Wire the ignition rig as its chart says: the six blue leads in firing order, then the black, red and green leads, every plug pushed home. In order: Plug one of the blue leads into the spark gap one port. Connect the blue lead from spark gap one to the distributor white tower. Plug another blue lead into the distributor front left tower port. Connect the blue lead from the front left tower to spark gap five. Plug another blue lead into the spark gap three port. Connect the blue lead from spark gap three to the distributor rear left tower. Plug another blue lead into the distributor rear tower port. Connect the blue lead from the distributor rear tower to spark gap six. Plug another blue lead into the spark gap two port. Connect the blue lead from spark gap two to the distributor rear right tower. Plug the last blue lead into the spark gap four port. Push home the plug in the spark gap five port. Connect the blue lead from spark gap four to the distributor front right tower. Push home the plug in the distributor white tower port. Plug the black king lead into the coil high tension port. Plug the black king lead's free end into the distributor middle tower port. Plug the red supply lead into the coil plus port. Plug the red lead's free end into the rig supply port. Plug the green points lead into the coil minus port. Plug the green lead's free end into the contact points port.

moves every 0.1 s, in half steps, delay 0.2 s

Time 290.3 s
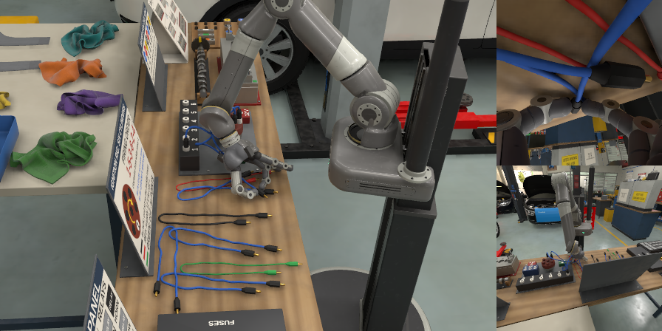C537 R517792606552579468566487574011t500479657i530623659m500513659r470618663e527650639

R499492498i500494504r500498501
R499486498t500516491i500495503r500498501
R499480498i500495503m500476485r500498501
R499476498t500517491i500493504r500495503
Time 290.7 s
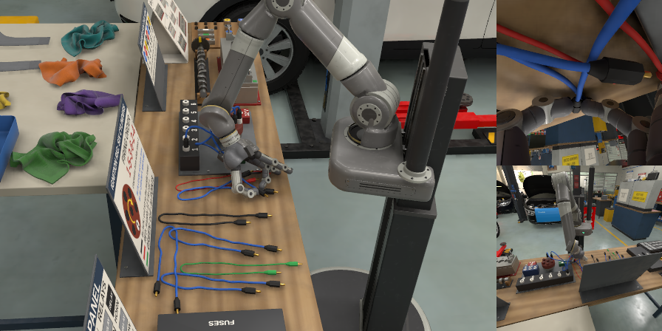C537 R517791606552580468566487574009t500480658i530611668m500512659r470610669e527649638

R499478498
R500486500i500494503r500494503
Rt500516490i500495503r500496502
R500500500i500495502r500496502
